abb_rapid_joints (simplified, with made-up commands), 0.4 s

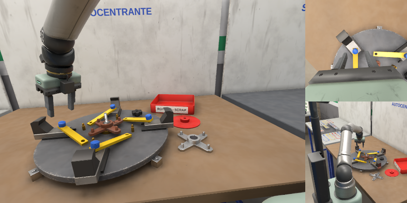R joints -63 56 -21 60 24 50 165, 486 596 130, 18 26 -95, 82 -57 0, 56. Torso joints 554. Camera -4 332 287, 95 -8 -30, -9 -99 -5
MoveAbsJ [-63.1,55.9,-21.1,59.8,23.8,49.7,165.4], v10, fine, tool0;
g_MoveTo 56.1;
Set_torso [553.8];

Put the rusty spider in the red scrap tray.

MoveAbsJ [-55.1,52.6,-13.4,63.6,18.8,58.3,135.1], v200, fine, tool0;
g_MoveTo 55.8;
